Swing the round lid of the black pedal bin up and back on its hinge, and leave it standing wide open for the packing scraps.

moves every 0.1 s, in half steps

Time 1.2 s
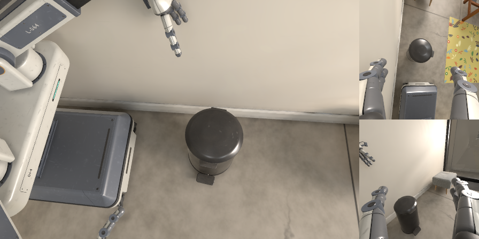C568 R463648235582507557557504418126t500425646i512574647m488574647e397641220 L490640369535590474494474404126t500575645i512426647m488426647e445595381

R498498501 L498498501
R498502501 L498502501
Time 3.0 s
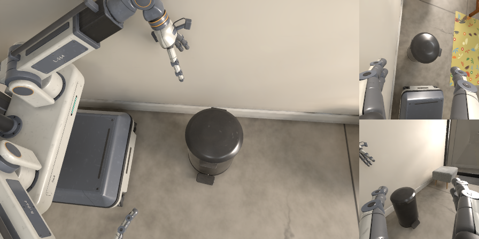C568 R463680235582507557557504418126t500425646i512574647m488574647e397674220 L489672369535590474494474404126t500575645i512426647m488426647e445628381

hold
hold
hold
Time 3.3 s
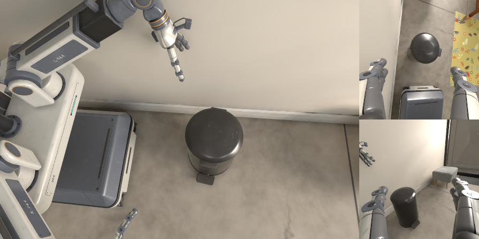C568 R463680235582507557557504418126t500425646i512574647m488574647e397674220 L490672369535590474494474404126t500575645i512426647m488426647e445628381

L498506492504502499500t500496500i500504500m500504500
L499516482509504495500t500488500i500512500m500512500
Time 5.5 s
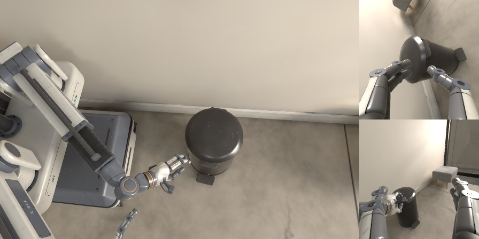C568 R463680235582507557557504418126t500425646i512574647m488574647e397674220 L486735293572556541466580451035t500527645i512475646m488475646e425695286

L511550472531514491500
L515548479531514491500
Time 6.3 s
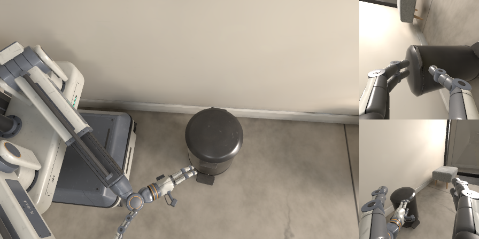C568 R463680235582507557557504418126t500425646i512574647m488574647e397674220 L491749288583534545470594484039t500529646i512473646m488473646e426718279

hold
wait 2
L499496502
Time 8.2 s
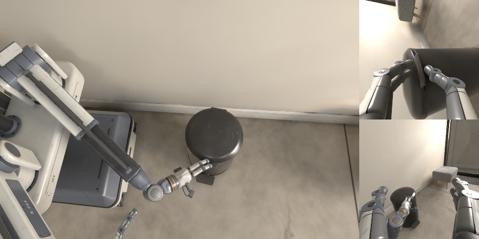C568 R463680235582507557557504418126t500425646i512574647m488574647e397674220 L508755297583534545470594484019t500518646i512482646m488482646e440723285

L505496503t500495500i500505500m500505500
Lt500495500
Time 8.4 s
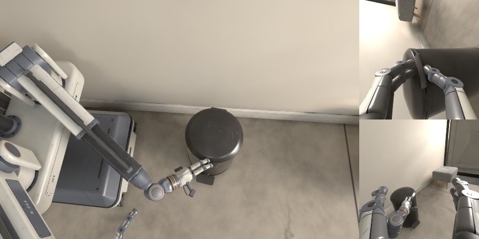C568 R463680235582507557557504418126t500425646i512574647m488574647e397674220 L508755297583534545470594484015t500516646i512484646m488484646e441723285

Lt500499500i500505500m500505500
Li500505500m500499500
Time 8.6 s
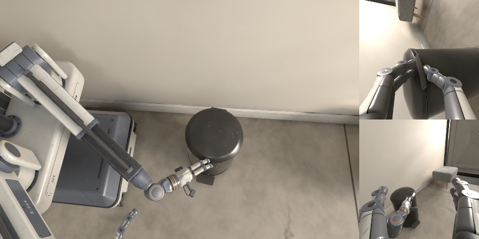C568 R463680235582507557557504418126t500425646i512574647m488574647e397674220 L508755297583534544470594484012t500515646i512486646m488485647e441723285

Lt500500499i500505500
Li500505500
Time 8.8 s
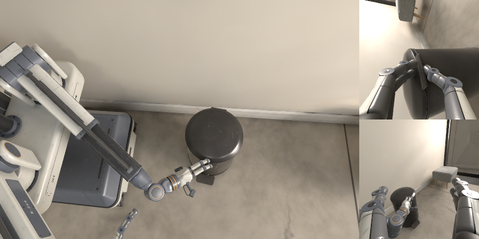C568 R463680235582507557557504418126t500425646i512574647m488574647e397674220 L508755297583534545470594484011t500515646i512490647m488485647e441723285

Li500505500m500499500
Li500500499m500501500
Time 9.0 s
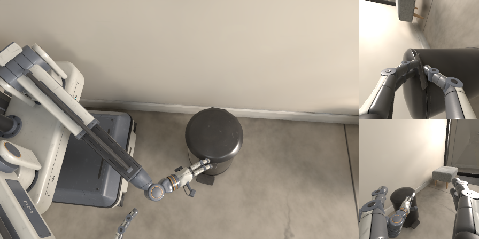C568 R463680235582507557557504418126t500425646i512574647m488574647e397674220 L508755297583534545470594484010t500515645i512492647m488484647e441723285

Lt500495499i500501499m500504499
Lt500492497i500504498m500506498
Lt500490496i500506497m500507497
Li500505498m500508497
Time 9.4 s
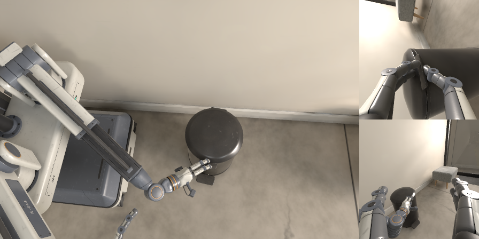C568 R463680235582507557557504418126t500425646i512574647m488574647e397674220 L509755297583534544470594484007t500514645i512494645m488486646e441723285

L499486502498498499500
L499472502493498498500
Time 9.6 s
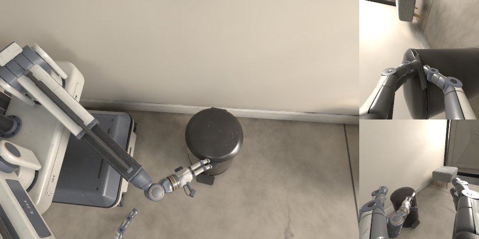C568 R463680235582507557557504418126t500425646i512574647m488574647e397674220 L509755297583534545470594484007t500514645i512494645m488486646e441723285

L499452504485496498500
L503434510479492498500m500506498
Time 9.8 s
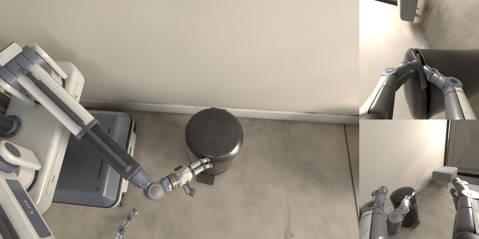C568 R463680235582507557557504418126t500425646i512574647m488574647e397674220 L509750297582536544471593478006t500514645i512494645m488487646e441718286

L502416516472488498500
L505404524468486499500
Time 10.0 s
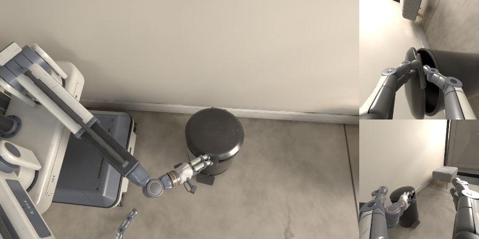C568 R463680235582507557557504418126t500425646i512574647m488574647e397674220 L509741299581539544473591468005t500513645i512494645m488489645e441709288

L507402533469486501500
L509404539469486501500t500491497i500505498m500502500
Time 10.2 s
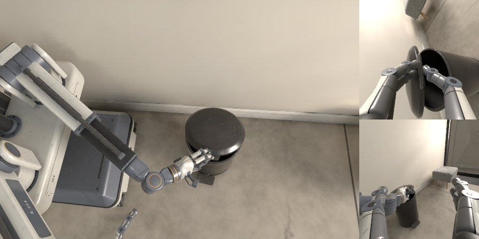C568 R463680235582507557557504418126t500425646i512574647m488574647e397674220 L510731302579545543475586456003t500513645i512494645m488490645e443698291

L511406547469486501500i500506498
L513410552470484502500m500502499
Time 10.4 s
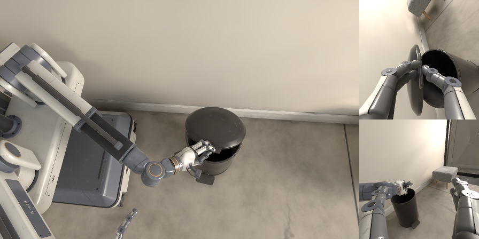C568 R463680235582507557557504418126t500425646i512574647m488574647e397674220 L511721307576550541477580445002t500512645i512494646m488491645e444687296

L515416558472484504500i500507497m500503499
L518420563473484506500i500508497
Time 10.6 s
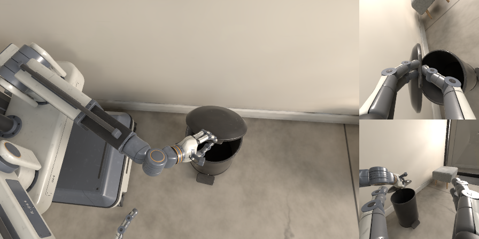C568 R463680235582507557557504418126t500425646i512574647m488574647e397674220 L512715311574554541479575437002t500512645i512493646m488492644e447677302

L518426570473486508500
L519432576473486508500t500492497
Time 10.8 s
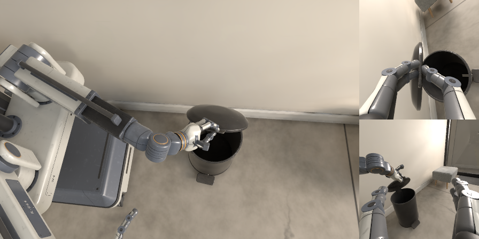C568 R463680235582507557557504418126t500425646i512574647m488574647e397674220 L514705320569562538482566427001t500512645i512494646m488493644e450668310

L521438581473486508500
L522444585474486510500
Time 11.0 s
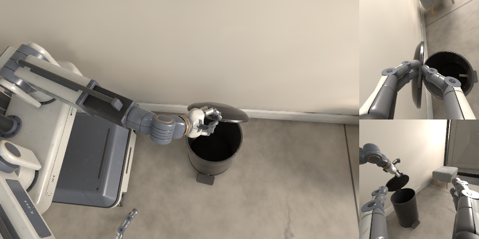C568 R463680235582507557557504418126t500425646i512574647m488574647e397674220 L516699329565568535484557420001t500512645i512494646m488493644e454660318

L523452587474486512500
L523458589475488513500
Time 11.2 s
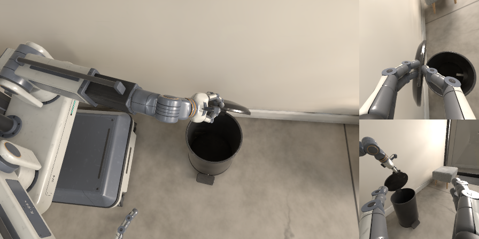C568 R463680235582507557557504418126t500425646i512574647m488574647e397674220 L519694338560574531486548413001t500512645i512494646m488493645e458653328

L524466591475488513500
L523474589477490513500t500491496i500509496m500503499
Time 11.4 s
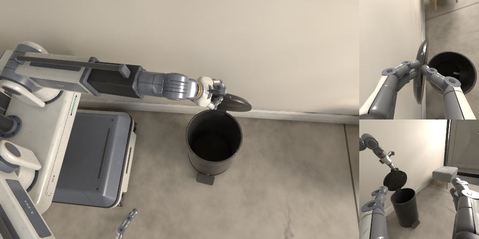C568 R463680235582507557557504418126t500425646i512574647m488574647e397674220 L521691348555579526487539409001t500512645i512494646m488492645e463647338

L521482579480492512500
L517488568484494511500
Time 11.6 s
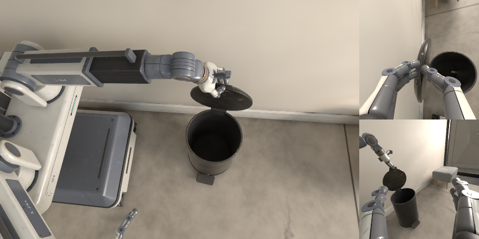C568 R463680235582507557557504418126t500425646i512574647m488574647e397674220 L523690355551583522488533406001t500511645i512494646m488492645e468644347

L513492554488496510500
L510496543490496507500
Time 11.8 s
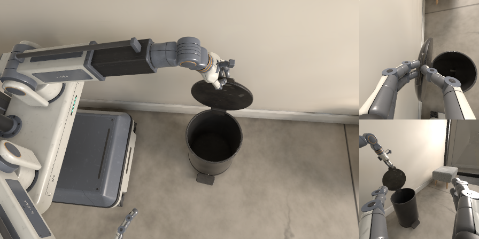C568 R463680235582507557557504418126t500425646i512574647m488574647e397674220 L525689363547587518489526404001t500511645i512494646m488492645e472642354

L506496529493498504500
L503496518497500503500
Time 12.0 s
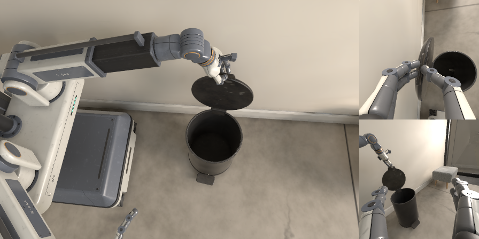C568 R463680235582507557557504418126t500425646i512574647m488574647e397674220 L526689366545588516490522403001t500511645i512494646m488492645e474641358

L500496508
hold
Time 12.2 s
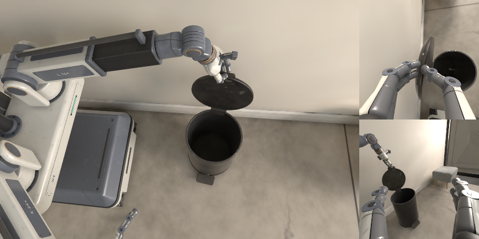C568 R463680235582507557557504418126t500425646i512574647m488574647e397674220 L526689367544588515489522403001t500512645i512495646m488492645e474641359

hold
Lt500496498i500504498m500502499
L499496502t500499500i500499500m500499500
L497490503t500501500i500498500m500498500
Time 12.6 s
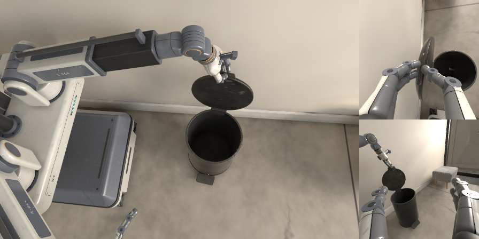C568 R463680235582507557557504418126t500425646i512574647m488574647e397674220 L526689367544588515489522403002t500513645i512495646m488492645e474641359

L494484502t500502499i500497500m500497500
L489470499t500503499i500495500m500496500
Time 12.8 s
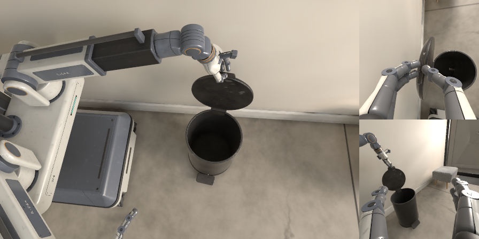C568 R463680235582507557557504418126t500425646i512574647m488574647e397674220 L526688367544588515489522403005t500514646i512493646m488491645e474640359

L482454497t500507500i500488501m500491501
L469442494t500515501i500480501m500483502
